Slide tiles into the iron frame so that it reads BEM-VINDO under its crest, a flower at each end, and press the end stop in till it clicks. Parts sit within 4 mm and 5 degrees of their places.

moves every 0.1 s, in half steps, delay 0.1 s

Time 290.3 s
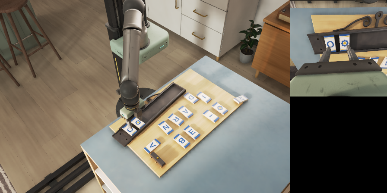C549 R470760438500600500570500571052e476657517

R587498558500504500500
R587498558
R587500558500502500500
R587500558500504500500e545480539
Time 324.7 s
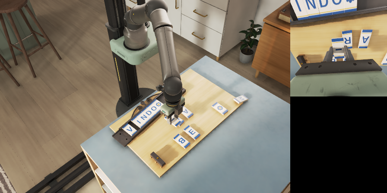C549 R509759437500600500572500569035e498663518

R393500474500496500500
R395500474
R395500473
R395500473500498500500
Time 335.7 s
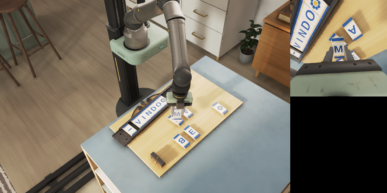C549 R514759444492599493599509508035e511660528

R409498467507466497500
R405498466505466497500
R403500466505466497500
R401500466504466499500e442514465
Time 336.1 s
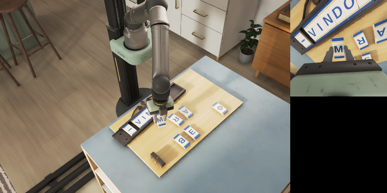C549 R494759437495600496594506534035e497660520

R403500466504466499500e444518467
R403500466503468497500e438522466
R401502466503472497500
R405508466502474498500
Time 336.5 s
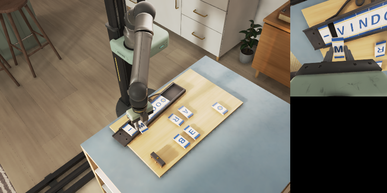C549 R472759429498600498582503557035e484664513

R411512468502476498500
R433522477500482498500
R458530486500490498500
R483526492500494500500
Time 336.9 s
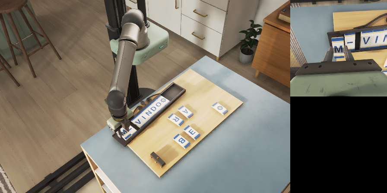C549 R453762423500600500571500570035e471671506

R495520497
R502510500
hold
R500500500
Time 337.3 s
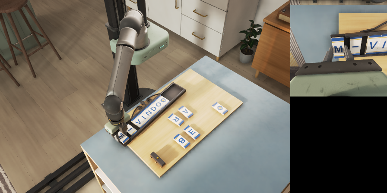C549 R451767422500600500569500572035e469674504

hold
R500502500
R502508500502500500500
R502514500502500500510
R500512500502500502508
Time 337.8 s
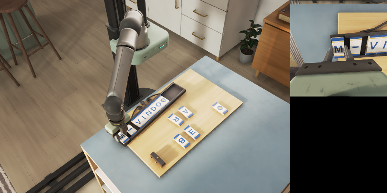C549 R451768422500600501569500572035e469675504

hold
R500500500500500500500
R500500502
R508498510498500498500
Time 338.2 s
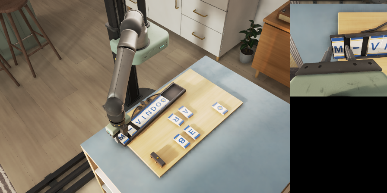C549 R451769422499600501569500572043e470676504

R518498520
R531498536
R541500544
R538500539
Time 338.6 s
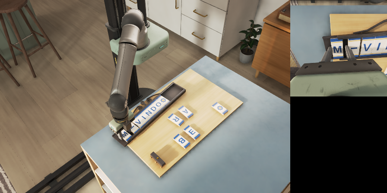C549 R456769428500600500569500572043e472671506

R526500528
R513500515
R505500505
hold
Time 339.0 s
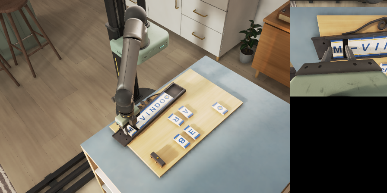C549 R461769433500600500569500572043e476665510

hold
hold
R504478499500500500510
R513456499500502500500
R542454497
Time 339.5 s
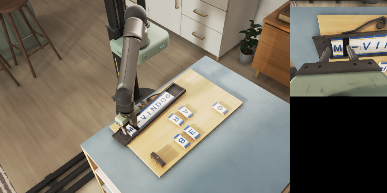C549 R462766433500600500569500572053e476665511

R571468493500502500500
R592482492500504500500
R598492493500504500500
R600498492500504500500
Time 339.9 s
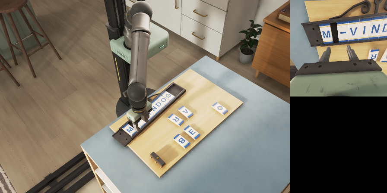C549 R478759431500600500571500570053e482662513

R598500491500504500500
R598500491500504500500
R598502491500504500500e551528499
R600502492500506500500
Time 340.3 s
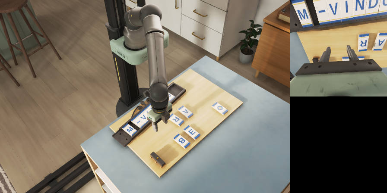C549 R500759429500600500573500568053e492666513

R600500492
R598502493500504498500
R596506493
R579510493500502500500
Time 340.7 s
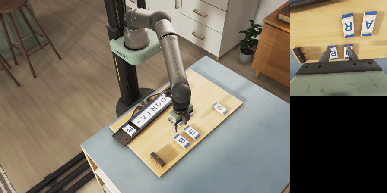C549 R522760427500600500576500565053e502674512

R559514495
R533518497498502500500
R515520499
R504512499
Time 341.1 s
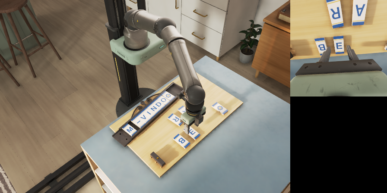C549 R533763426500600500576500564053e508682511

hold
hold
hold
R500520500
R502536498
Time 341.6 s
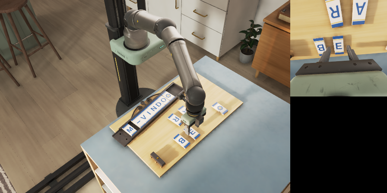C549 R533764426500600500576500564053e508683510

R502532498
R500518498
R500508500
hold
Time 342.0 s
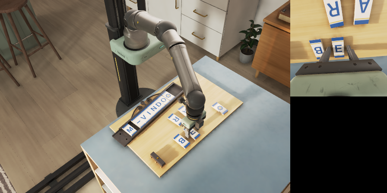C549 R533770426500600500576500564053e508686509

hold
R500498500500500500472
hold
R500500500
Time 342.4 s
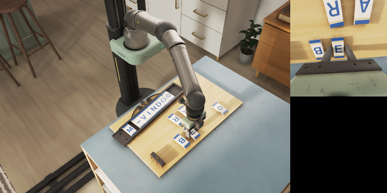C549 R533770426500600500576500564035e509686509

hold
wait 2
R496476499
R488454499500498500500
R455448498
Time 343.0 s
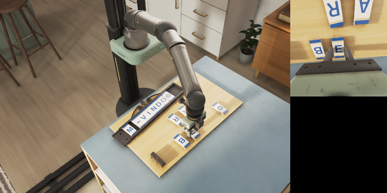C549 R533769426500600500576500564035e508685510

R423460495502498500500
R405474495502496500500
R398490496500496500500
R397498495
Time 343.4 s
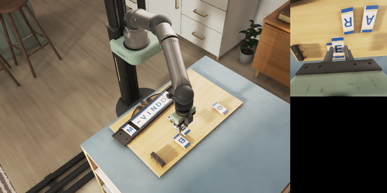C549 R519760425500600500575500566035e501676511

R397500493500496500500
R397500493
R397498493500496500500e458488495
R395500495500496500500
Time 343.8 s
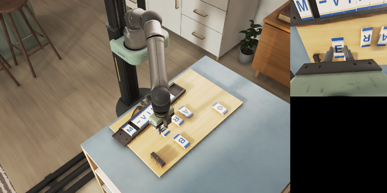C549 R496759424500600500573500568035e491671510

R397500495500496500500
R395500495500496500500
R397500493
R399506494500498502500
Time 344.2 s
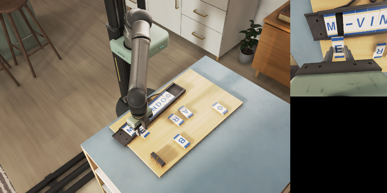C549 R473759423501600500571500570035e480670508

R407512496500496502500
R431522497
R457528499
R482528498
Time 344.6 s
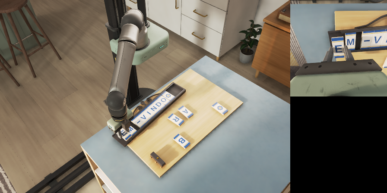C549 R453762423500600500570500572035e470672506

R494520499
R502510500
hold
R500500500
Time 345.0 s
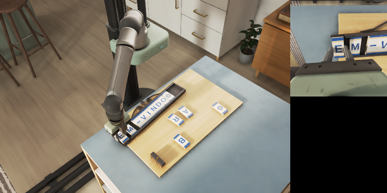C549 R451767422500600500570500572035e469674505

hold
R500502500
R502508498
R504514499500500498510
R502512498500500498508
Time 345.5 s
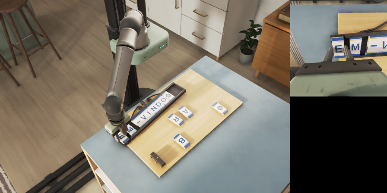C549 R451768422500600500570500572035e469675504

hold
hold
R502498502
R508498510
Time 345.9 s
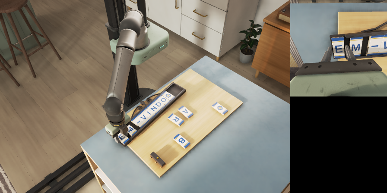C549 R451769422501600500570500572043e469676504

R516500520
R531500536
R541500546
R538498541
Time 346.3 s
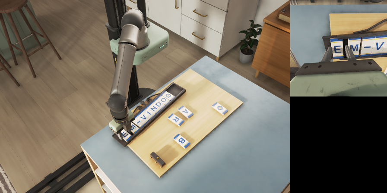C549 R456769428501600500570500572043e471671506

R526500528
R513500513
hold
hold
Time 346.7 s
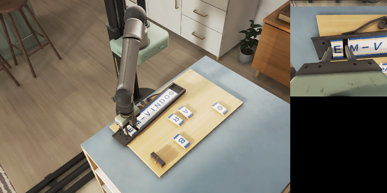C549 R461769433500600500570500572043e475665510

R502478500500500500510
R511456496
R543454489
R572468479502502500500e541508501
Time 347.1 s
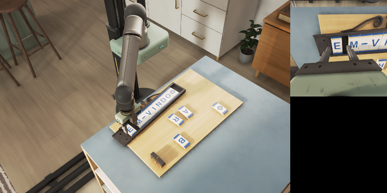C549 R463763432500600500570500572053e476663512

R590482475
R594492472500504500500
R594500472
R596502472500502500500
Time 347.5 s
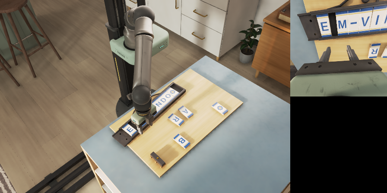C549 R483759426500600500571500570053e484667511

R598500473500504500500
R596500472
R594502472500502500500
R592506471500504500500
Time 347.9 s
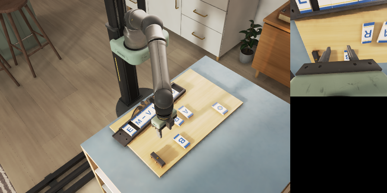C549 R504759420500600500573500569053e493676507

R579510477
R559514484
R533518491
R513520495
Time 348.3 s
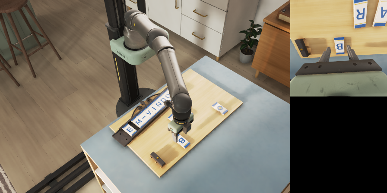C549 R519762416500600501574500567053e498691503

R503512497
hold
R500500500
hold
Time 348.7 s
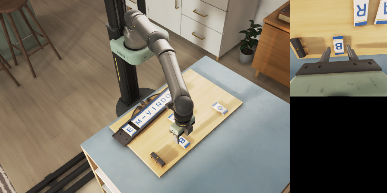C549 R520764415500600501574500567053e499695502

R500504500
R500518498
R500534498
R500530498
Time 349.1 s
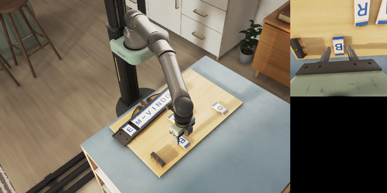C549 R520767415500600500574500567053e499696502

R500518500
R500508500498500500500
hold
hold
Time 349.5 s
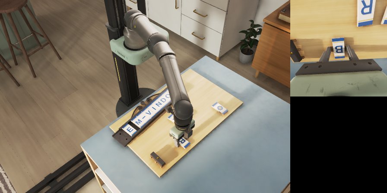C549 R520770415500600500574500567053e499697502

R500500498500500500472
hold
R498500500
hold
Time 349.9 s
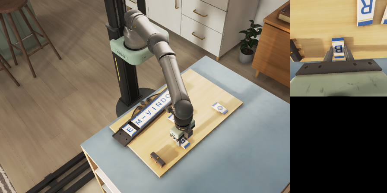C549 R520770415500600500574500567035e499697502

hold
hold
R498476502500510500500
R489454502500524500500
R462450504500550500500
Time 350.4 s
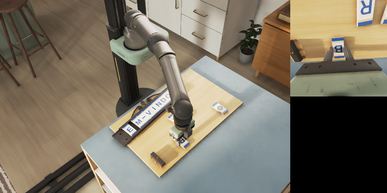C549 R520769415500600500576500565035e499696502

R433460506502576500500
R423474507502590500500
R422488509500594500500
R426498508500594500500e493470511
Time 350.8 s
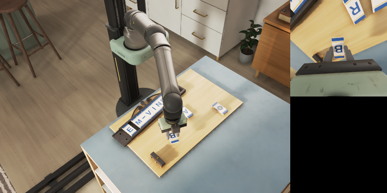C549 R508760416500600500598500519035e496686504

R428498509500594500500
R433500506500594502500
R433500506500594502500
R433500508500594500500
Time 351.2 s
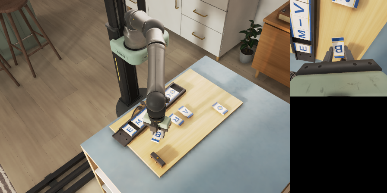C549 R492759418500600500586500449035e494680506

R433500508500592500500
R431498507500592500500
R431500507500594500500
R427500506500594500500
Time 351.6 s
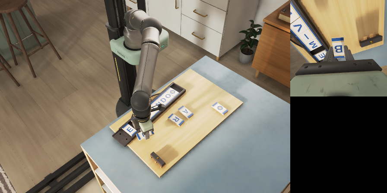C549 R477759420500600500532500405035e491678506

R425502506500594500500e489508493
R421508507500592500500
R422514509500586502500
R437522506500568502500
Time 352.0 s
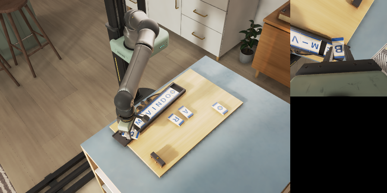C549 R461760421500600500462500407035e488679504

R462528504500544500500
R484526500500522500500
R494518501
R502510500
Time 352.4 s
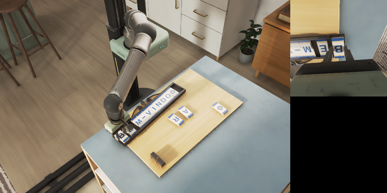C549 R451765422500600500431500428035e485683502

R502504500500500500500
hold
hold
R498506502
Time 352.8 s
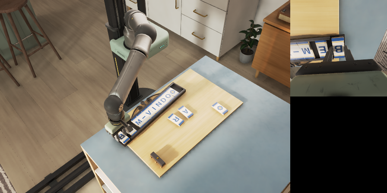C549 R451767422500600500431500428035e485683502

R498514502500500500510
R500512502500500500508
hold
R510500508
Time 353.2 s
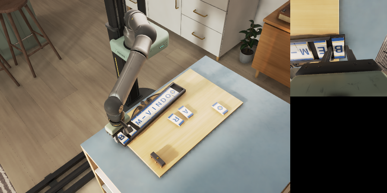C549 R451769423500600500431500428043e485684502

R520500519
R534498532
R542500542
R538500539
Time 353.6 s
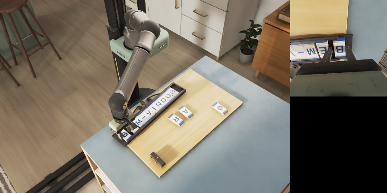C549 R456769428500600500431500428043e490680505

R528500529
R513500515
hold
hold
